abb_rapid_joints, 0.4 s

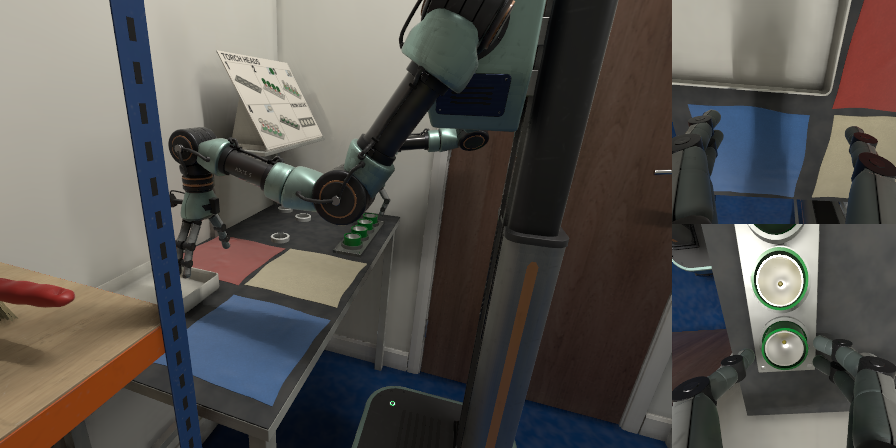R joints -21 46 109 42 -83 15, 326 -416 812, 0 0 -100, 100 -4 0, 62, tips 0 -40 146, 12 39 147, -12 39 147. L joints 25 0 81 0 -106 90, 544 237 875, 0 0 -100, 0 -100 0, 126, tips 0 75 145, 12 -74 147, -12 -74 147. Torso joints 780. Base. Camera 58 830 1216, 29 -89 -34, -95 -32 3
T_ROB_R: MoveAbsJ [-20.8,45.8,108.7,42.4,-82.6,15.5], vmax, fine, tool0;
T_ROB_R: g_MoveTo 61.9;
T_ROB_R: Set_thumb [0.0,-40.2,145.8];
T_ROB_R: Set_index [11.5,38.6,146.8];
T_ROB_R: Set_middle [-11.5,38.9,146.9];
T_ROB_L: MoveAbsJ [24.8,0.0,81.5,-0.1,-106.3,90.0], vmax, fine, tool0;
T_ROB_L: g_MoveTo 126.1;
T_ROB_L: Set_thumb [0.0,75.2,145.4];
T_ROB_L: Set_index [11.5,-74.1,146.5];
T_ROB_L: Set_middle [-11.5,-74.1,146.5];
Set_torso [780.0];
Set_base [0.0,0.0,0.0];

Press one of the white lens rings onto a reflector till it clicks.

T_ROB_R: MoveAbsJ [-15.1,45.0,104.7,43.1,-85.5,12.4], vmax, fine, tool0;
T_ROB_R: g_MoveTo 79.6;
T_ROB_R: Set_thumb [0.0,-49.1,145.7];
T_ROB_R: Set_index [11.5,47.5,146.8];
T_ROB_R: Set_middle [-11.5,47.9,146.8];
T_ROB_L: MoveAbsJ [24.8,0.0,81.4,-0.1,-106.3,90.0], vmax, fine, tool0;
